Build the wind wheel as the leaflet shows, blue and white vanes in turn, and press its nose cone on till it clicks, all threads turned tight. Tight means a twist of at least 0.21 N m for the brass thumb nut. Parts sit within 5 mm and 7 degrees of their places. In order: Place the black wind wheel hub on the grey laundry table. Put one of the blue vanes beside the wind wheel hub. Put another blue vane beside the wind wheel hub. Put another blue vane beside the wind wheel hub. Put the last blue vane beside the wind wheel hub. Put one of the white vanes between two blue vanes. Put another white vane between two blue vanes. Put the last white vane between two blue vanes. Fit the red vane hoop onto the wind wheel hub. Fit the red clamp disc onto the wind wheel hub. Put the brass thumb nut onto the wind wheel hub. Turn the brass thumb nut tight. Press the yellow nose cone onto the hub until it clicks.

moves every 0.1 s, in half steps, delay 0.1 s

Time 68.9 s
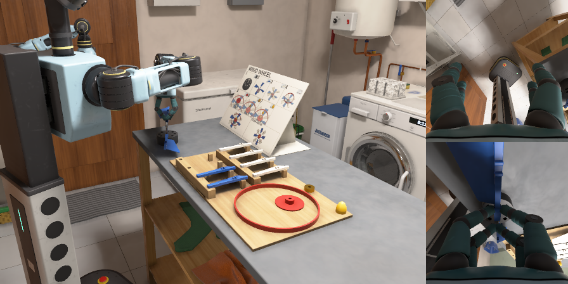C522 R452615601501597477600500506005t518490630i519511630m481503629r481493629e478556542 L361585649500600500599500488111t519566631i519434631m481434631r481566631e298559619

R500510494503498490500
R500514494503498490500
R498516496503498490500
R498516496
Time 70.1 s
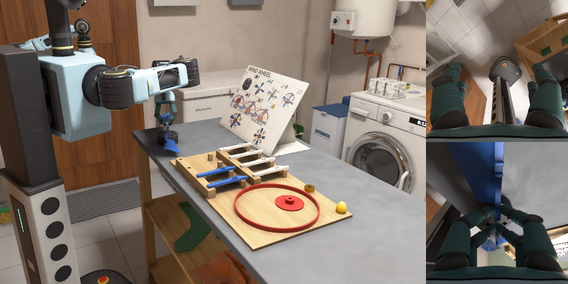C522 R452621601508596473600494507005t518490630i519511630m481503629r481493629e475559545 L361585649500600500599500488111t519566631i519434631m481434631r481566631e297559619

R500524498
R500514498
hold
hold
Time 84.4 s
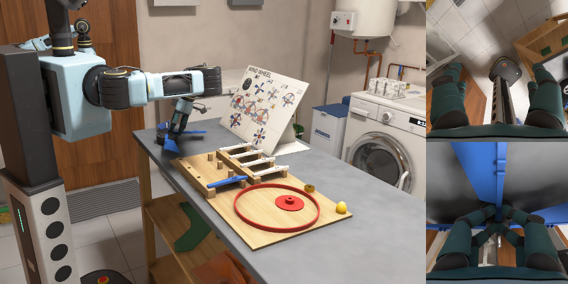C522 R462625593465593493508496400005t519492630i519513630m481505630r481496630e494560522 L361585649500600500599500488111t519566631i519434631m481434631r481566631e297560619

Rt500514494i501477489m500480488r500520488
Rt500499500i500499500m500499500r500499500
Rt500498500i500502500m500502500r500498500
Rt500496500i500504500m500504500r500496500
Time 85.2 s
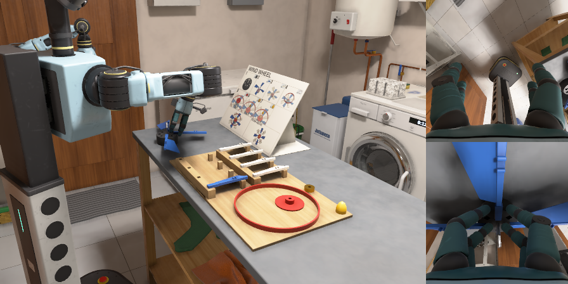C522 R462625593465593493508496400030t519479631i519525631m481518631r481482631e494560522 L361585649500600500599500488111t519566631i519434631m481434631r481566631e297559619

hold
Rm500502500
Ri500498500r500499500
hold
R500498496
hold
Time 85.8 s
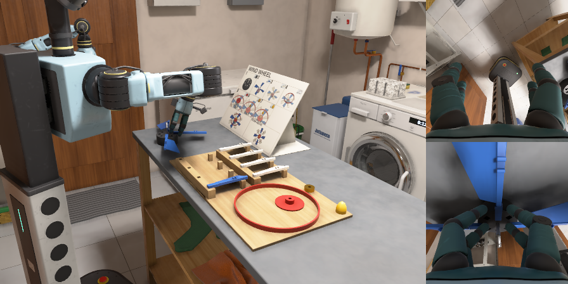C522 R462625593465593493508496400030t519477631i519523631m481523631r481477631e494560522 L361585649500600500599500488111t519566631i519434631m481434631r481566631e297559619

R500492496
R500486498
R500470498
R500450498
R503432488
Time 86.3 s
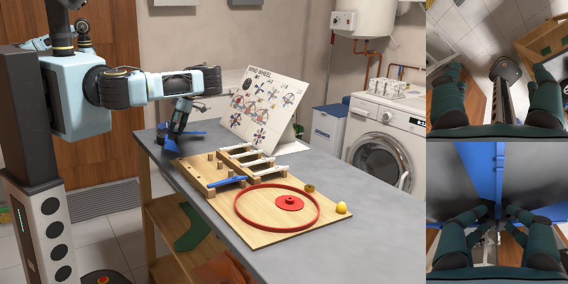C522 R462624593465593493508496400030t519477631i519523631m481523631r481477631e494560522 L361585649500600500599500488111t519566631i519434631m481434631r481566631e297559619

R508418474500498502500e510460475
R518420443500494502500
R530432404500490502500
R543452367500488504500
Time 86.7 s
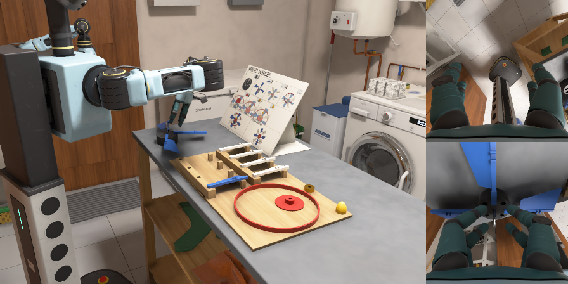C522 R463613590465593493509496400030t519477631i519523631m481523631r481477631e495554518 L361585649500600500599500488111t519566631i519434631m481434631r481566631e297559619

R551470341500484504500
R556482325500482506500
R556492319498482506500
R558496317498482506500
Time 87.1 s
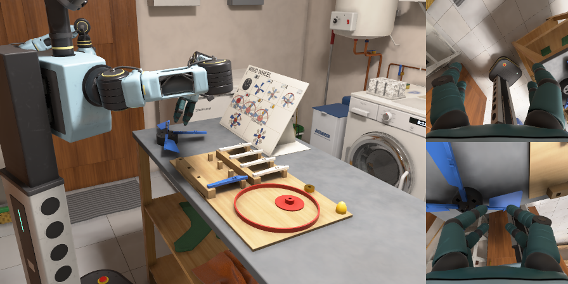C522 R470606569464593492516498401030t519477631i519523631m481523631r481477631e501553497 L361585649500600500599500488111t519566631i519434631m481434631r481566631e297559619

R560500318496482504500
R566500318496480504500
R572500320496480504500
R574500322496480506500
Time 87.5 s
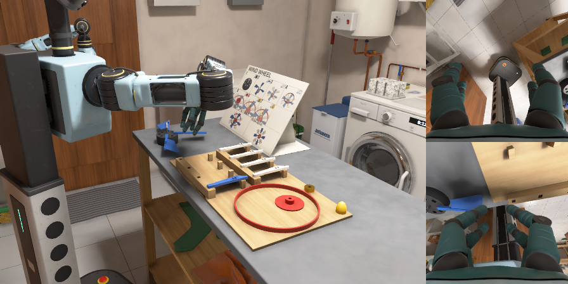C522 R480606541463592489525498403030t519477631i519523631m481523631r481477631e499556471 L361585649500600500599500488111t519566631i519434631m481434631r481566631e297559619

R572500320496482506500
R564500320496482504500
R554500315496482504500e413524394
R544502321496482504500e412524408
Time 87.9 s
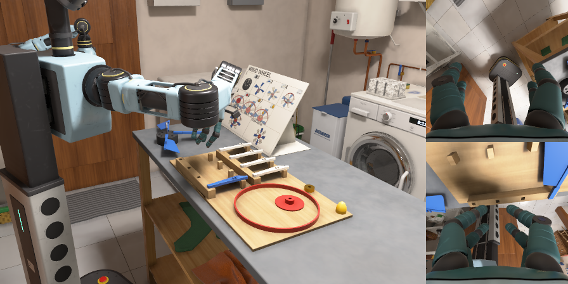C522 R490606518462591485533499406030t519477631i519523631m481523631r481477631e488559450 L361585649500600500599500488111t519566631i519434631m481434631r481566631e298559619

R531508332496482504500e413516418
R521520363496486504500e428498437
R510540402496490502500e448488461
R506548440e471482478
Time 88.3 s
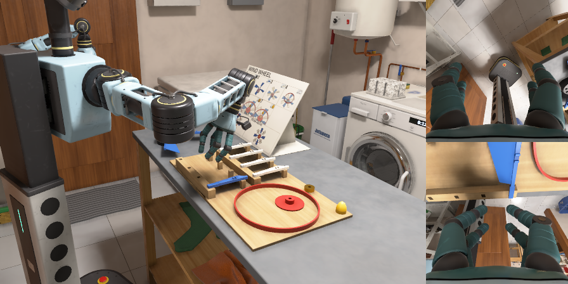C522 R497607489461590481542499409030t519477631i519523631m481523631r481477631e475562436 L361584649500600500599500488111t519566631i519434631m481434631r481566631e298559619

R502548470e487484489
R501538486e496486498
Re500486500 Le500500500
R498512496500498500500
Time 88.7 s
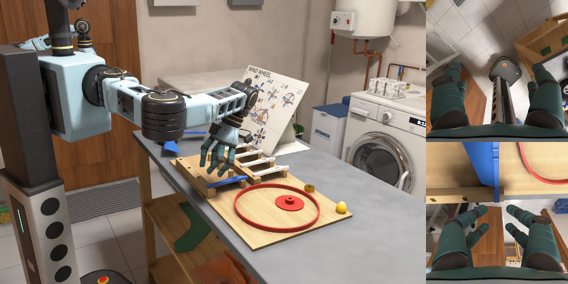C522 R498614481461590479544498410030t519477631i519523631m481523631r481477631e471560433 L361584649500600500599500488111t519566631i519434631m481434631r481566631e298559619

R498504498
hold
hold
hold
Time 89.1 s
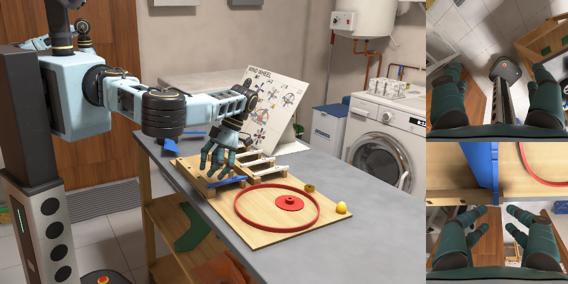C522 R498616481461590479545498411030t519477631i519523631m481523631r481477631e471558434 L361585649500600500599500488111t519566631i519434631m481434631r481566631e298559619

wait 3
R498500500
hold
hold
R496504500t500504500i500495500m500496500r500504500
R496512500
R496524500500500498500m500496500r500504500
R498534500t500504500i500495500m500496500r500504500
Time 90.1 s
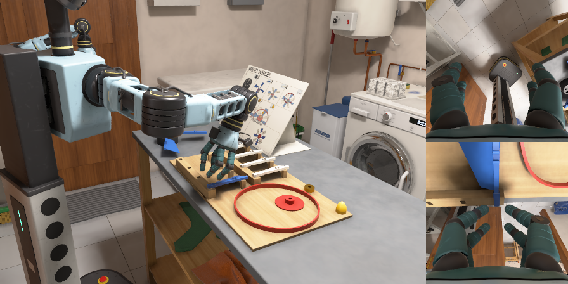C522 R498617481461590479545498411023t519480631i519519631m481520631r481480631e471558434 L361584649500600500599500488111t519566631i519434631m481434631r481566631e298559619

R498540500t500504500i500495500m500496500r500504500
R498540498m500496500r500504500
R498530498t500504500i500495500m500496500r500504500
R498520498t500504500i500495500m500496500r500504500
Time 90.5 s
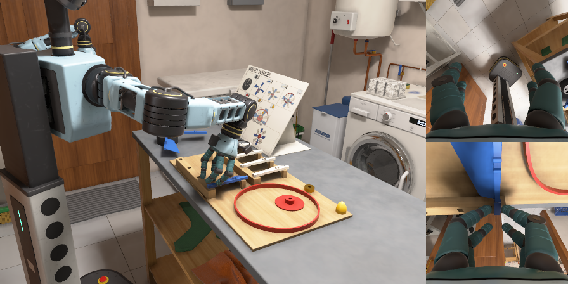C522 R498623481462590479545498411015t519484631i519515631m481516631r481484631e472558434 L361584649500600500599500488111t519566631i519434631m481434631r481566631e298559619

Ri500495500m500496500r500504500
Rt500504500i500501500m500496500r500504500
Rt500499500m500496500r500504500
Rm500496500r500504500
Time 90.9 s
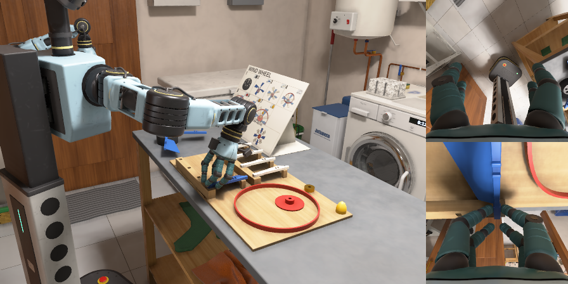C522 R498625481462590479545498411010t519488631i519514632m481512631r481488631e473558434 L361584649500600500599500488111t519566631i519434631m481434631r481566631e298559619

Rm500498500r500499500
Rt500511496i500483493m500486494r500514494
Rt500521490i500468482m500473483r500528483
Rt500527484i500460471m500465472r500536472
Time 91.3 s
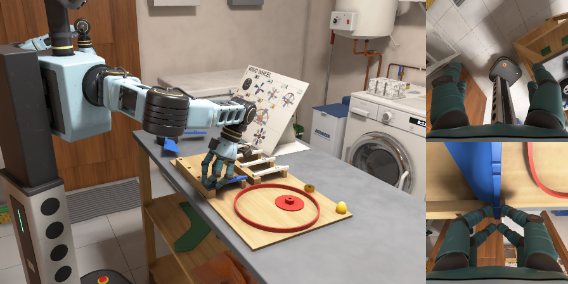C522 R498625481462590479545498411009t519488630i519513631m481507630r481491630e473558434 L361584649500600500599500488111t519566631i519434631m481434631r481566631e298559619

Rm500468474r500533474
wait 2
R498496500
R498490500
R498476500
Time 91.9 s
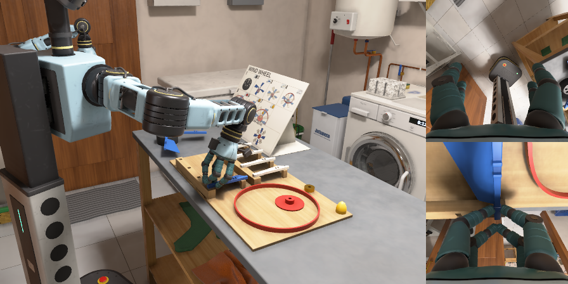C522 R498625481462590479545498411005t518490629i519511631m481505629r481495629e473558434 L361584649500600500599500488111t519566631i519434631m481434631r481566631e298559619

R498460500
R498440500
R498426506500496500500
R500420530500482500500
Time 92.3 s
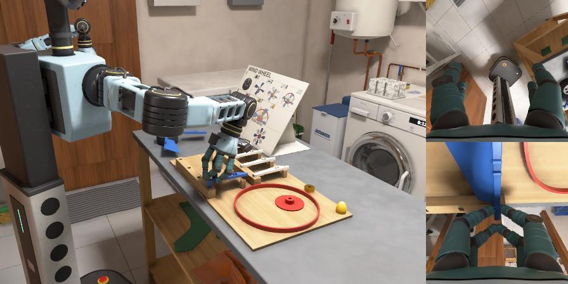C522 R498620481462590479545498411005t518490629i519511631m481505629r481495629e472558434 L361584649500600500599500488111t519566631i519434631m481434631r481566631e298559619

R502422560500466498500
R505438605502442496500
R503456642504422496500
R489472668506408496500
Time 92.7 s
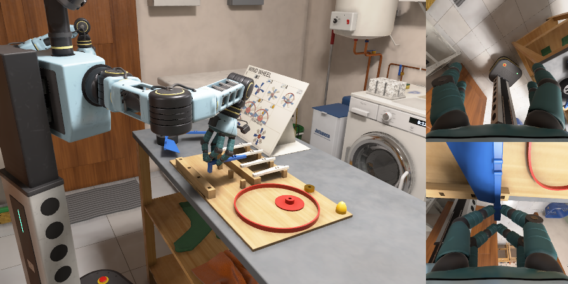C522 R498608489467591474557497418005t518490629i519511631m481505629r481495629e477558438 L361584649500600500599500488111t519566631i519434631m481434631r481566631e298559619

R472484679506404496500
R452490681508402497500e591504664 Le500502500
R434496678508404499500e573496673
R415496671510402501500e554478676 Le500502500
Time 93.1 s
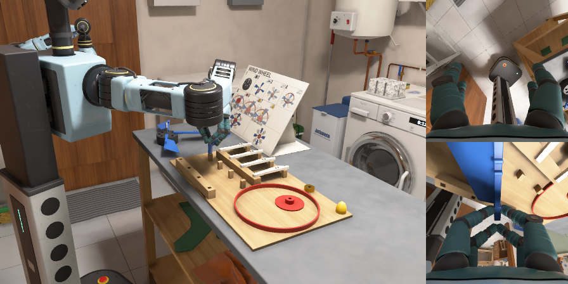C522 R497605515484592464589498455005t518490629i519511631m481505629r481495629e494560459 L362585649500600500599500487111t519566631i519434631m481434631r481566631e298559619

R401498662510400501500e535456675
R386498653512394501500e510428677
R376498644512388503500e490422674
R369500634512380505500e473434669
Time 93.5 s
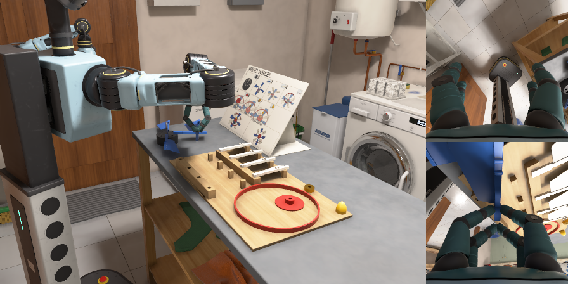C522 R483604541503593465600499506005t518490629i519511631m481505629r481495629e501555487 L361585649500600500599500488111t519566631i519434631m481434631r481566631e298559619

R367500628510374507500e459458662
R370500624509366509500e450478649
R373500626509362511500e443488635
R385502633507364513500e438496622
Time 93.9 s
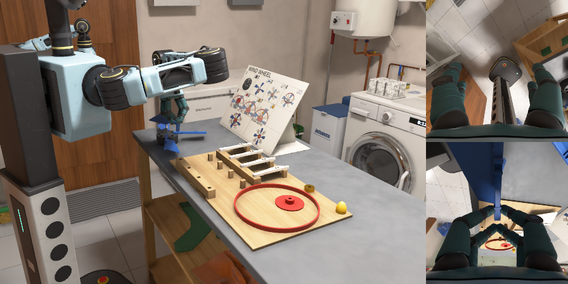C522 R464604563521595477575499566005t518490629i519511631m481505629r481495629e496546513 L361585649500600500599500488111t519566631i519434631m481434631r481566631e298559619

R399504634505372512500
R420516619503394510500
R442530596503418508500t500524486i500461470
R464546562504448506500
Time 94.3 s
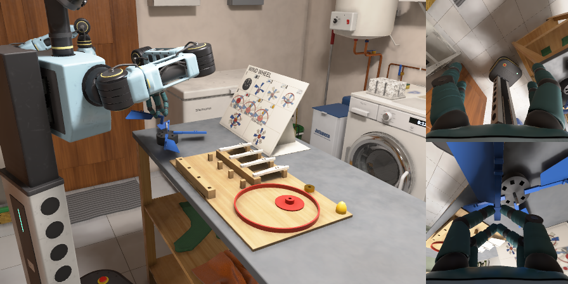C522 R448605583525597494517501599005t518490629i519511631m481505629r481495629e487546531 L361585649500600500599500487111t519566631i519434631m481434631r481566631e298559619

R482552533
R493546512
R500532502
R500518498
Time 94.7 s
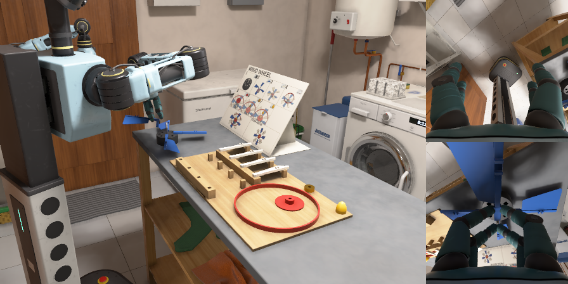C522 R443612592523597501495501600005t518490629i519511631m481505629r481495629e483550536 L361585649500600500599500487111t519566631i519434631m481434631r481566631e298559619

hold
hold
hold
hold
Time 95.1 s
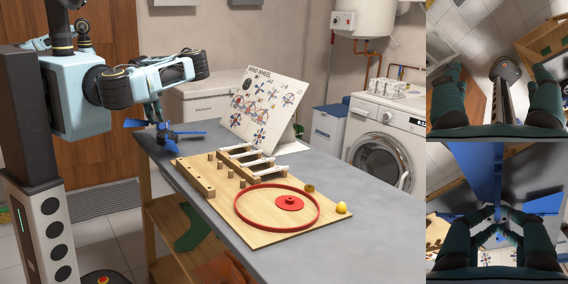C522 R443614592523597501494500600005t518490629i519511631m481505629r481495629e483551536 L361585649500600500599500488111t519566631i519434631m481434631r481566631e298559619

hold
hold
R502498496
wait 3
R502504494504498500500
R505510492508498503500
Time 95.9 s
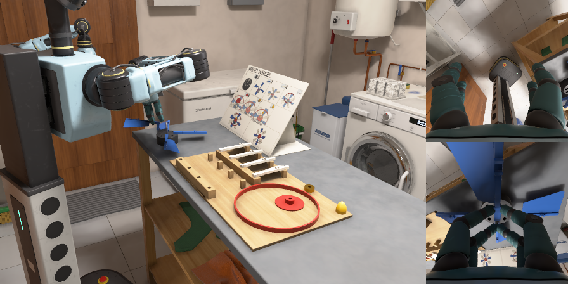C522 R444615592523597501494500600005t518490629i519511631m481505629r481495629e484551536 L361585649500600500599500488111t519566631i519434631m481434631r481566631e298559619

R505516492510498503500
R504516494
R502516494506500500500
R502516496
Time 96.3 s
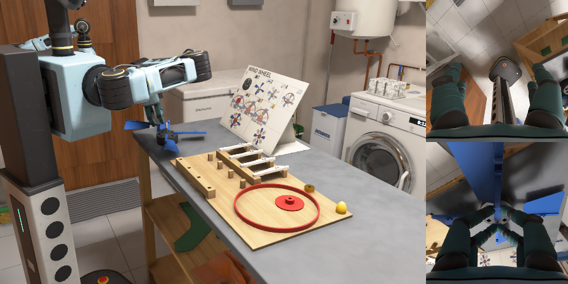C522 R444617591522597505493496600005t518490629i519511631m481505629r481495629e485552534 L361585649500600500599500488111t519566631i519434631m481434631r481566631e298559619

R502514496502500498500
R502514498500500496500
R502514498501500492500
R500518498501500488500
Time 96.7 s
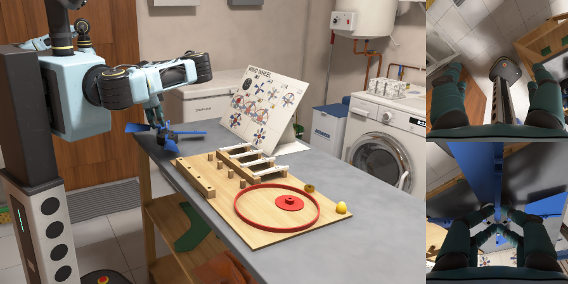C522 R445619591523597507494495600005t518490629i519511631m481505629r481495629e486553534 L361585649500600500599500488111t519566631i519434631m481434631r481566631e298559619

R498522496503500484500
R496526496503500484500
R496526496501500486500
R498524496501500490500t500523487i500460469
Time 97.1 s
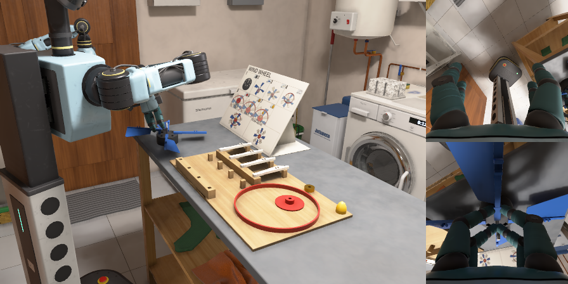C522 R444622591530595507493494600005t519490629i519511631m481505629r481495629e483553537 L361585649500600500599500488111t519566631i519434631m481434631r481566631e298559619

hold
R500508496
hold
hold
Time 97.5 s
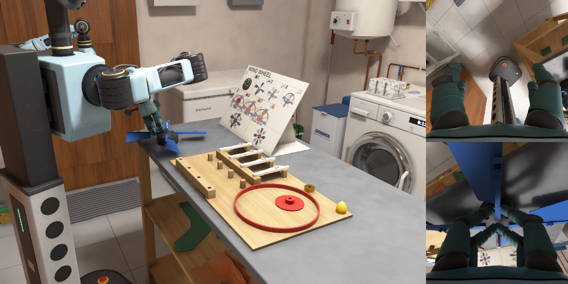C522 R444625591534594508493495600005t519490629i519511631m481505629r481495629e482554539 L361585649500600500599500488111t519566631i519434631m481434631r481566631e298559619

hold
Rt500512494i500477487m500482489r500518489
Rt500501500i500501500m500499500r500499500
Rt500498500i500502500m500502500r500498500
Rt500496500i500504500m500504500r500496500
Rt500489501i500509500m500513501r500488501
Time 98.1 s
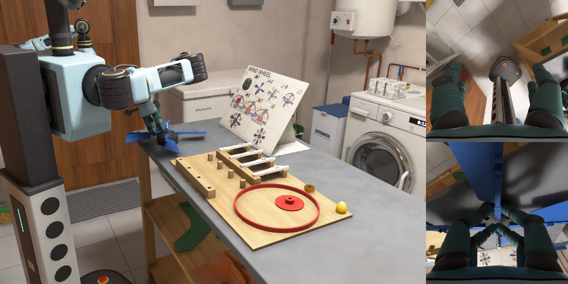C522 R444625591534594508493495600009t519489630i519514631m481506629r481493629e482554539 L361585649500600500599500488111t519566631i519434631m481434631r481566631e298559619

Rt500487501i500510500m500514501r500487501
Rt500492501i500507500m500512501r500488501
Rm500508501r500493501
hold
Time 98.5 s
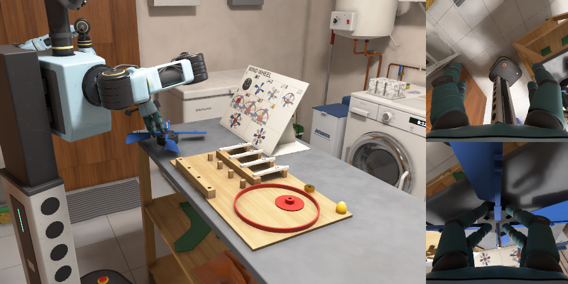C522 R444625591534594508493495600030t519477631i519523631m481518630r481481630e482554539 L361585649500600500599500488111t519566631i519434631m481434631r481566631e298559619

R500500498r500498501
hold
Rr500499500
R500498498
hold
R500492498
R500486498
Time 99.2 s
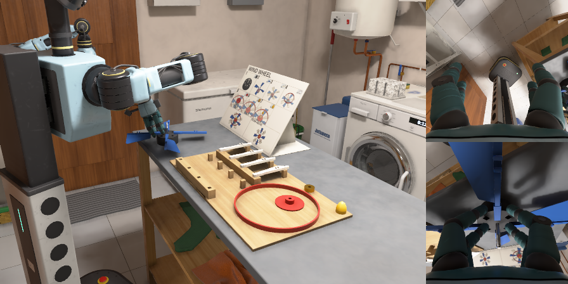C522 R444625591534594508493495600030t519477631i519523631m481522631r481477631e482554539 L361585649500600500599500488111t519566631i519434631m481434631r481566631e298559619

R500472496
R500454496
R504436494500506500500
R513420489500516500500
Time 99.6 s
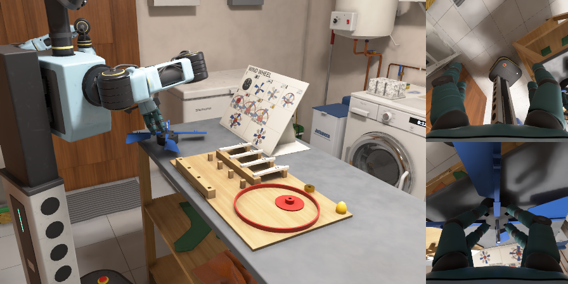C522 R444623591534594508493495600030t519477631i519523631m481522631r481477631e482552538 L361585649500600500599500488111t519566631i519434631m481434631r481566631e298559619

R532420478498540498500
R557430462498570498500
R584448447496602496500e523464461
R603468435496626496500e529466452
